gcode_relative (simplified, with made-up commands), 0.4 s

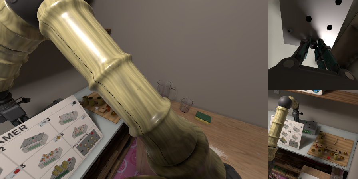R 711 210 117, -1 1 -100, -87 -49 1, 22. Base. Camera 121 -53 569, 66 -50 -56, -60 -80 0

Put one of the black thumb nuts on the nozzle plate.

G91 G1 X0.0 Y0.0 Z0.0 A0.0 B0.0 C-0.2 S35.2
